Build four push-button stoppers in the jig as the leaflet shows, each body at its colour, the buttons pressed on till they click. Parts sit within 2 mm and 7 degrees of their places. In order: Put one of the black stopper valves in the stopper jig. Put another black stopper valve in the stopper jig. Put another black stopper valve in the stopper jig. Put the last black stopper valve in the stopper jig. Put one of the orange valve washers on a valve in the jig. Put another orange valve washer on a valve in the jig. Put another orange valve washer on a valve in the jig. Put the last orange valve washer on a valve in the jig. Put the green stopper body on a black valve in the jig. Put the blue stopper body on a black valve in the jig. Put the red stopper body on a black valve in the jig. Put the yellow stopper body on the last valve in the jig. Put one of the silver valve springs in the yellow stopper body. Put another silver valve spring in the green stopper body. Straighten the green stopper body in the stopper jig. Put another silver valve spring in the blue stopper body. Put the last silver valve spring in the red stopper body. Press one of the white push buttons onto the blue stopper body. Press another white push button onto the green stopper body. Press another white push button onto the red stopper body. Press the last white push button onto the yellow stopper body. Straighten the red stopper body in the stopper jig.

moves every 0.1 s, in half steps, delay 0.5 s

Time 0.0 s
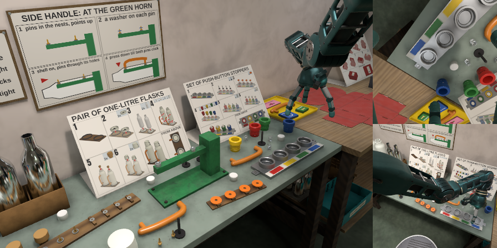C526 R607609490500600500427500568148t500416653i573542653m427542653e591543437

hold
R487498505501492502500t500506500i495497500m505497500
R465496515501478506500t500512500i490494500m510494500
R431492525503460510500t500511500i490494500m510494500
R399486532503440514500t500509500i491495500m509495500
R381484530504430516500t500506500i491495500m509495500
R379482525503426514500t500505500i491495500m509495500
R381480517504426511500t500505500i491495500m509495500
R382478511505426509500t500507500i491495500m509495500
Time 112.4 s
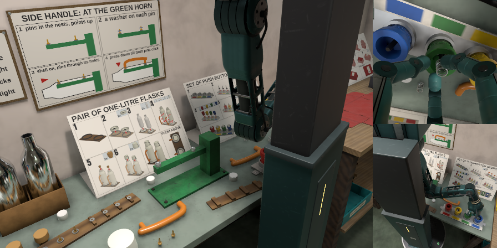C526 R604638499500600500409500458018t500484652i515509652m484509652e546600445

Rt500496500i502501500m499501500
Rt500493500i505503500m496503500
Rt500492500i506503500m495503500
hold
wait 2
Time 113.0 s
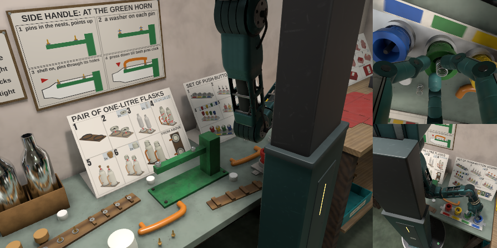C526 R604639499500600500409500458018t500484652i515509652m484509652e545600445

hold
R497498499500506500500t500497500i503502500m496502500
R496496497500512500500t500491500i508505500m492505500
R496494497500514500500t500486500i512507500m487507500
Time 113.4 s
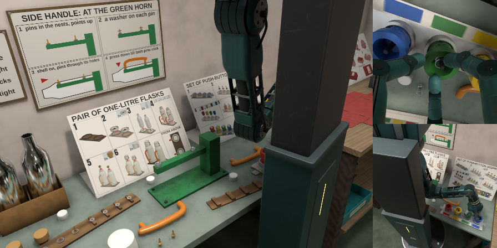C526 R604639499500600500409500458032t500476652i521512652m479512652e545600445

R495494498500514500500t500487500i512507500m488507500
R495496498500514500500
R497498499500514500500
R496500497500512500500
R495500498500512500500
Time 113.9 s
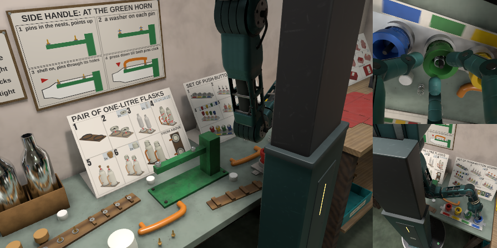C526 R603639499500600500407500462039t500472652i524514652m476514652e545600445

R495500498498514501500
R497500499498514501500
R497504499
R497508499
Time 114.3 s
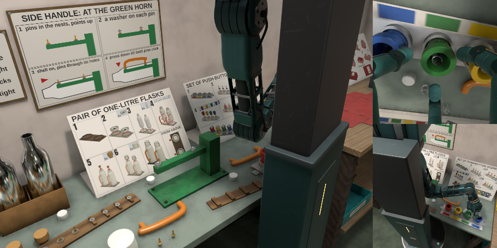C526 R602638499500600500404500473065t500459652i535520652m465520652e545600446

R499516498
R500522500
R500522500
R500518500
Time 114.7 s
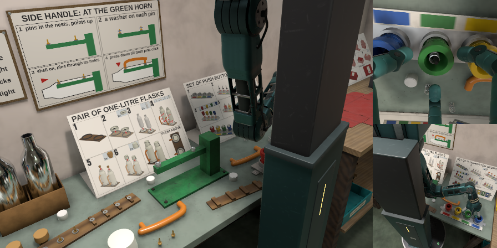C526 R602638498500600500401500483066t500459652i536521652m464521652e545600446

hold
R500502500
hold
hold
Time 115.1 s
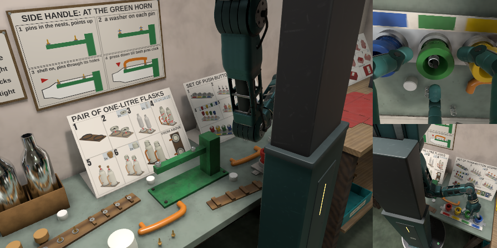C526 R601641498500600500401500483066t500459652i536521652m464521652e544600446

Rt500504500i496498500m504498500
hold
Rt500504500i496498500
Rt500504500i496498500m504498500
Rt500504500i496498500m504498500
Rt500504500i496498500
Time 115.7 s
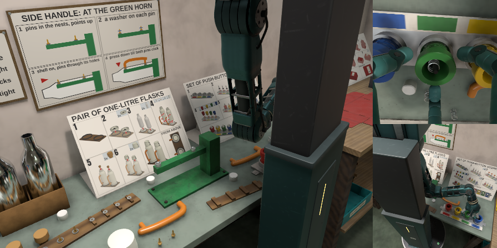C526 R601644498500600500401500483066t500459652i536521652m464521652e544601445

Rt500504500i496498500m504498500
Rt500504500i501500500m504498500
Rt500501500i498499500m502499500
Rt500504499i493496498m506497498
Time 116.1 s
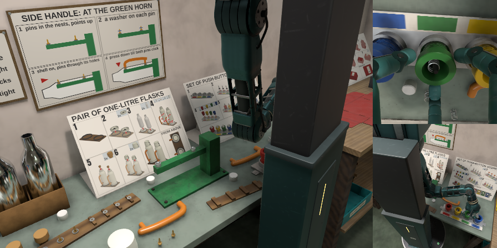C526 R601644498500600500401500483056t500464652i531518652m468518652e544601445

Ri492495497
Rt500506498i492495497m507496497
Ri493496498m507496498
hold
hold
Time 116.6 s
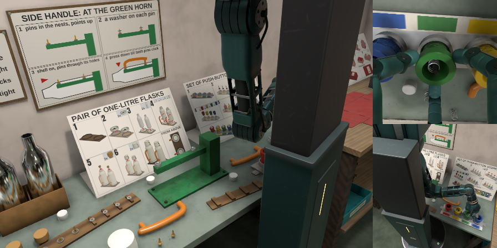C526 R601644498500600500401500483049t500468653i529517652m471517652e544601445

R502496499
R501490497
R502486499499500503500
R503484501498500508500
